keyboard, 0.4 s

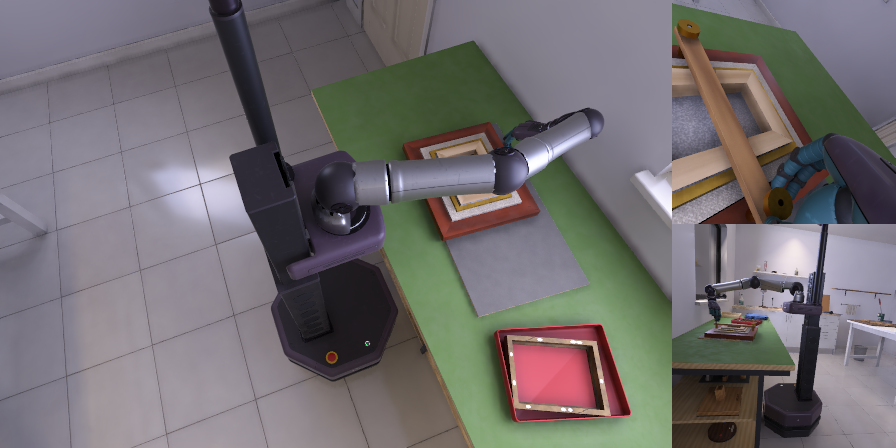R 504 1063 757, 0 100 0, -75 0 66, 22, tips 14 29 124, 24 66 125, 6 65 125, -10 43 56, -22 42 51. Base. Camera 1989, -4 90 44, 100 4 0

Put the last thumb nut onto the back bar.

> f6 x15
